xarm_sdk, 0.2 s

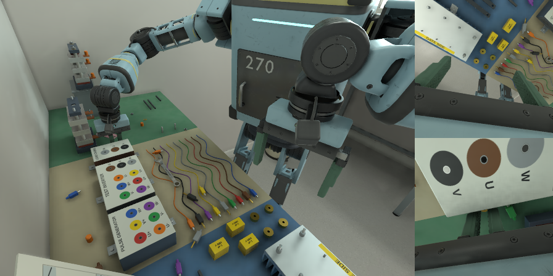R 396 -441 16, 0 0 -100, 94 -35 0, 14. L 393 180 267, 0 0 -100, 0 -100 0, 110. Base. Camera 712 235 529, -66 -50 -56, -63 78 4
right.set_servo_cartesian([396.3, -441.1, 16.3, -179.9, 0.1, 69.7])
right.set_gripper_position(106)
left.set_servo_cartesian([393.1, 179.7, 267.1, 180.0, 0.1, 0.0])
left.set_gripper_position(850)
base.move(0.0, 0.0, 0.0)

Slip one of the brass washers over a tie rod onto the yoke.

right.set_servo_cartesian([397.1, -441.8, 49.3, -179.9, 0.1, 66.7])
right.set_gripper_position(0)
left.set_servo_cartesian([393.1, 179.7, 267.8, 180.0, 0.0, 0.0])
